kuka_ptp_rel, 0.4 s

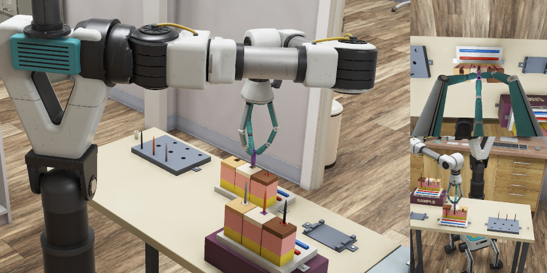R joints 92 84 -101 114 -94 81 3, 379 -382 150, 0 0 -100, -89 -46 0, 10, tips 0 -11 200, 11 7 199, -9 5 200. Torso joints 467. Base. Camera -1150 -524 902, 89 16 -42, 19 -98 3

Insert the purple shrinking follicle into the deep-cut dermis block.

PTP_REL {A1 -0.72, A2 -0.16, A3 -0.33, A4 -0.06, A5 -0.50, A6 -0.93, A7 0.19}
GRIP(0.0)
